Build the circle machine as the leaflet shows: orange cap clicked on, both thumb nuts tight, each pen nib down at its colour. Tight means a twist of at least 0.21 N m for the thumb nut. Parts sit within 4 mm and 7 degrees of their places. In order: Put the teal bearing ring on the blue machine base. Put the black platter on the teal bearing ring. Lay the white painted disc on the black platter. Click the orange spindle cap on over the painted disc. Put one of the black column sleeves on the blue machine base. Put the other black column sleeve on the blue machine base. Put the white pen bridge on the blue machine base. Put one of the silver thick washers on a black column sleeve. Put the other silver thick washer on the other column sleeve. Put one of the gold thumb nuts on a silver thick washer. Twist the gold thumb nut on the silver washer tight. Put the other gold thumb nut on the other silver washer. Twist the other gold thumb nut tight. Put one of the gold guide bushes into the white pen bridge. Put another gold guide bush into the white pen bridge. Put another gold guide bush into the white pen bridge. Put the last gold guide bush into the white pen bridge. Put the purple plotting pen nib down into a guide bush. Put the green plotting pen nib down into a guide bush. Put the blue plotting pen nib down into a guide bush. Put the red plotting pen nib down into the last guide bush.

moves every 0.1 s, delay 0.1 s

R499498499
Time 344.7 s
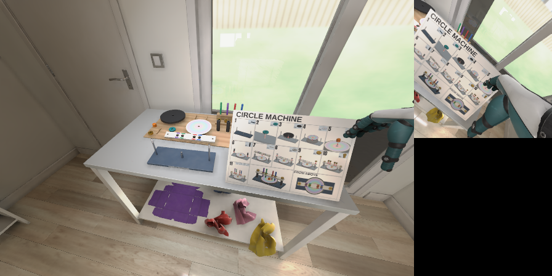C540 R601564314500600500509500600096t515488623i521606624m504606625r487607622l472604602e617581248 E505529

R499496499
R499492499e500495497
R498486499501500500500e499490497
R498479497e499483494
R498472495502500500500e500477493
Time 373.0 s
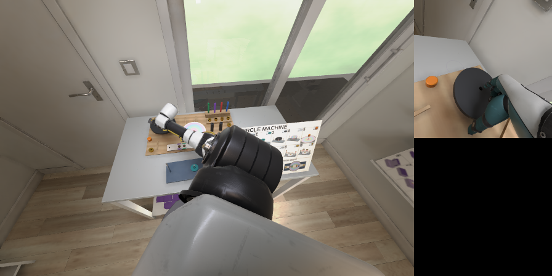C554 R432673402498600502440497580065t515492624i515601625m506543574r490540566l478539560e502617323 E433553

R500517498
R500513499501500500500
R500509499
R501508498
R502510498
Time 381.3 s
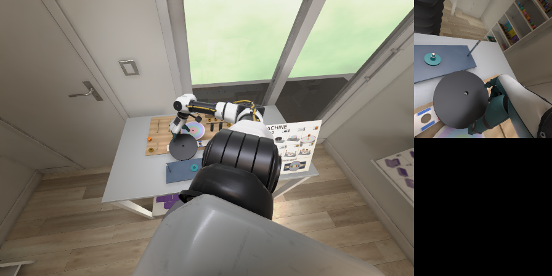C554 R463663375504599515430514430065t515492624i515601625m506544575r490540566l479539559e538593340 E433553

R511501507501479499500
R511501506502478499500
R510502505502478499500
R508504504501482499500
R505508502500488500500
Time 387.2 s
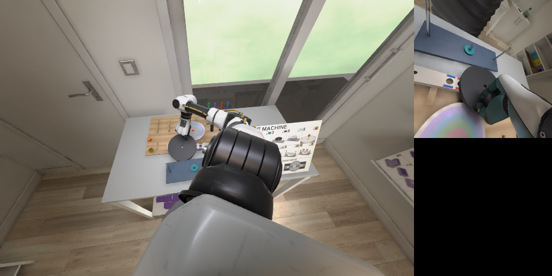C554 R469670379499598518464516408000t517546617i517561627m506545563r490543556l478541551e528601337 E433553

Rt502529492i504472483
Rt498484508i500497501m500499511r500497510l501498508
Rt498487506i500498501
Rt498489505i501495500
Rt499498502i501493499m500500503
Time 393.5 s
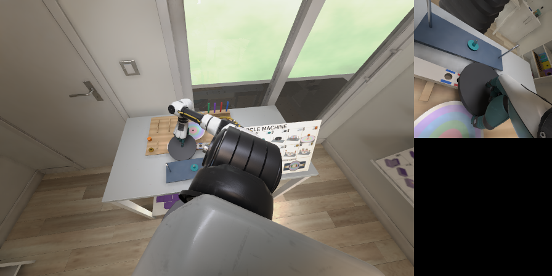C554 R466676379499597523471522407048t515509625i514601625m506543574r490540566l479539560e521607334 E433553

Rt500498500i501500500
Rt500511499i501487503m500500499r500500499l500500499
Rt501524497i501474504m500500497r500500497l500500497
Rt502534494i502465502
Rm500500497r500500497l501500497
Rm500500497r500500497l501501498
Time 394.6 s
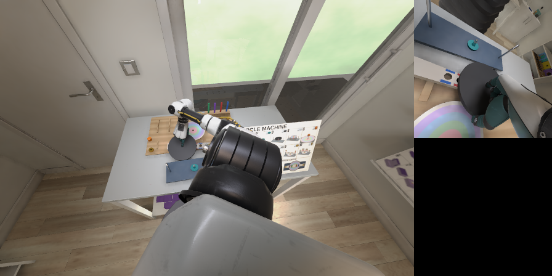C554 R466676379499597523471522407046t515510625i514600625m506544567r490540559l479540554e521607334 E433553

Rm500500497r500501498l500501498
hold
hold
R501496502m500501499r500501499l500501499
R501489503
R501483501501499499500
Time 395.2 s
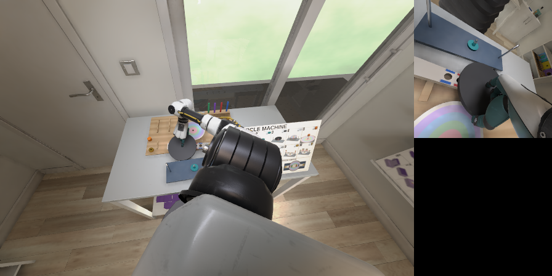C554 R467676379500597524471523407047t515510625i515599626m506544563r490542557l478541551e523607335 E433553

R501479495499496499500t502533493m500501499r499501499
R504478486495491499500
R507478480492487499500
R508481476490484499500
R509484476490484499500
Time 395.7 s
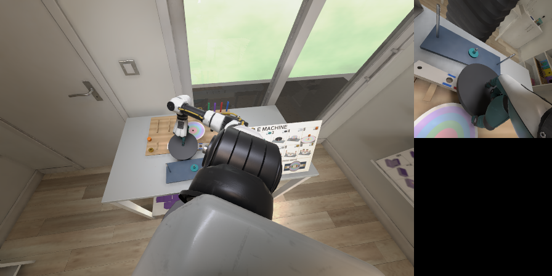C554 R469667373498599516486516402047t515509625i515599626m506545562r490542556l478542551e526603336 E433553

R510489474491487499500
R512492471493491499500
R514495468494493499500
R515498466495493499500
R515500467495493499500
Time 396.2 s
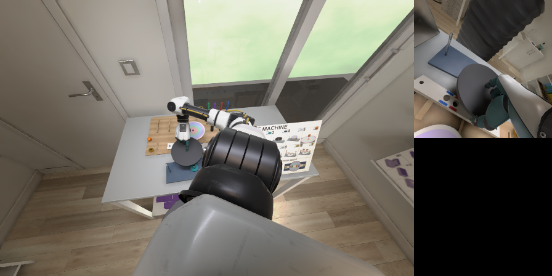C554 R474665360498600506502506400047t515509625i515599626m506545562r490542556l478542551e535600336 E433553

R515501468495493499500
R513502471495494499500
R511505474495495499500
R508509482
R504511490498498500500
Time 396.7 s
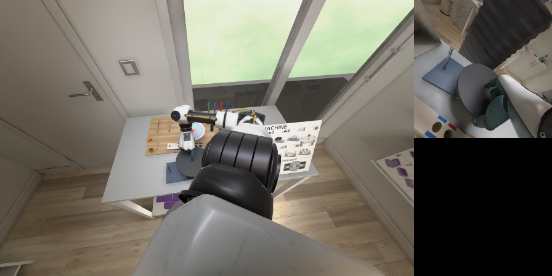C554 R480667346499600500512500401047t515509625i515599626m506545562r490542556l478542551e541599335 E433553

R501507496
R499502499499500500500
hold
Rt504534494i501467502r500501500
hold
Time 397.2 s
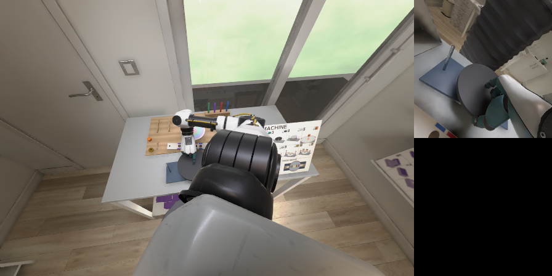C554 R481670345499600499513499401047t515509625i515599626m506545562r490542556l478542551e541601333 E433553

hold
R500497499499500500500
hold
hold
hold
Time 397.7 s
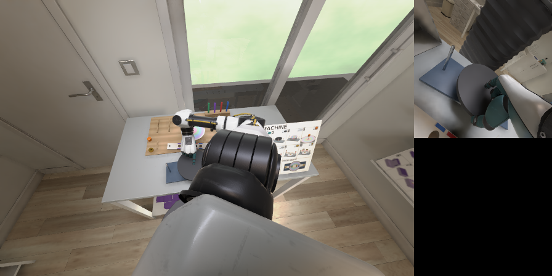C554 R481670345499600499513499401048t517509625i515598626m506545562r490543556l478542551e541601333 E433553

hold
hold
R499498499
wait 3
R499498500498500497500
R499499500497501495500
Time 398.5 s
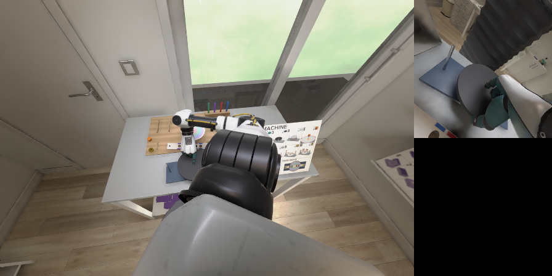C554 R481671345500600498513499401048t517509625i515598626m506545562r490543556l478542551e540602333 E433553

R498501499497501495500
R499502498
R499503499
R500504499t501534493
hold
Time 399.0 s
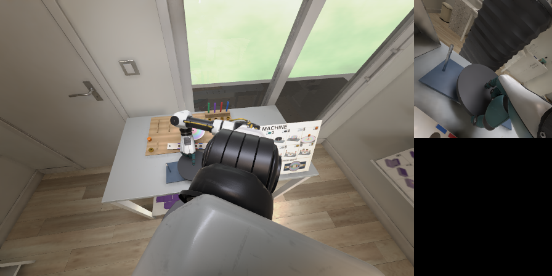C554 R481673345504600496512496401048t517509625i515598626m506545562r490543556l478542551e536606330 E433553

hold
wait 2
R500499499t501526496i500476502
Rt500509500i500492502
Rt500499500i500501500
Rt500497500i500503499
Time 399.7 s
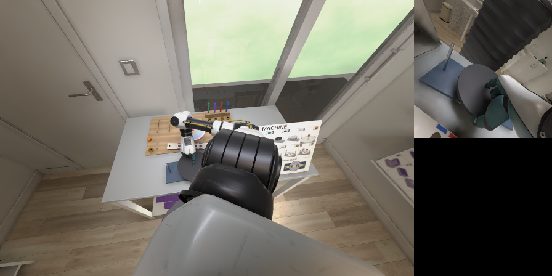C554 R481673345504600496512495401050t515507625i515598626m506545562r490543556l478542551e536607330 E433553

Rt500496500i500504499
Rt500482499i500507498m500499505r500498503l501498502
Rt500485499i501509497m500498507r500499503l501497503
Rt500491499i501509497m500499508r500498506l500499504
Rt500500501i501509497m500500506r500500504l500499503
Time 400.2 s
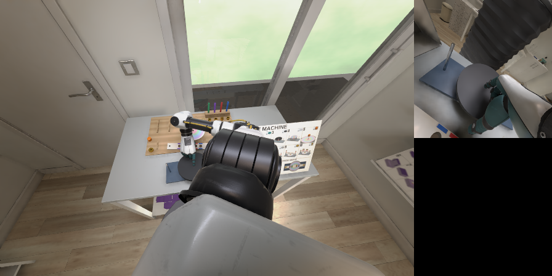C554 R481673345504600496512495401068t515491624i516605624m506544570r490541561l478540555e536607330 E433553

Ri500507497m500500505r500500503
Ri499500500r500500502l501500502
Rt500501500i499498501r500500502l501500502
Rt500501500i500496501r500500502
Ri500494502r500500502l500500502
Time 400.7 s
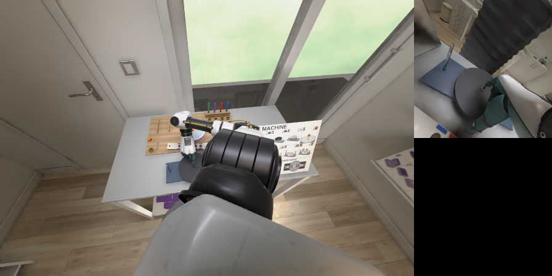C554 R481673345504600496512495401065t515493624i515604624m506543574r490541564l479539558e536607330 E433553

Rl500500502
Rr500499501
Rr500499501
Ri500498501
hold
Ri500497501
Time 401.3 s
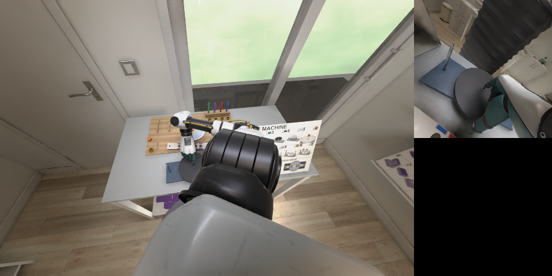C554 R481673345504600496512495401063t515493624i515601625m506543574r490540566l479539559e536607330 E433553

R499494500501501500500
R498489500501503500500i500499500
R496485502501506500500
R492485505500509500500i500502499
R491488506500509500500
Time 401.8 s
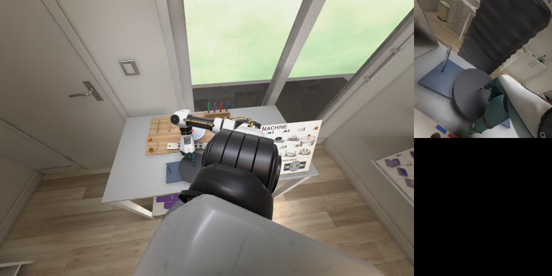C554 R480670346504600496507496400061t515493624i515595627m506543574r490540566l479539559e538602334 E433553

R493493504
hold
hold
hold
hold
Rt517508502i501511497m500500506r500500501
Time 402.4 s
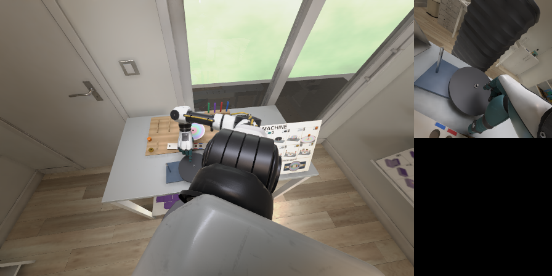C554 R478667348503600496500496400061t515493624i515595627m506543574r490540566l479539559e537601335 E433553

Rt546537495i504530487m498510531r500500517l501498505
Rt558565478i508539479m497553551r496527548l497507528
Rt537584459i509534476m498597529r492578546l487542544
Rt497577455i508522481m500597494r493598515l477575525
Rt480549470r496576484l483571500
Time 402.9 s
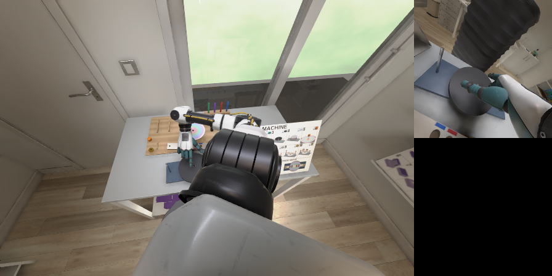C554 R478667348503600496500496400035t571591581i526640601m504642612r482625614l460594604e538601334 E433553

Rt485518490i502503497m501512492r501525487l493536489
Rt495501501i501498502m500491507r501504497l499511492
Rt495493510i501488511m500450522r502472516l500495503
Rt488487515i502480516m501406497r504422507l509459511
Rt479482515i502474517m501408456r507404467l518426489
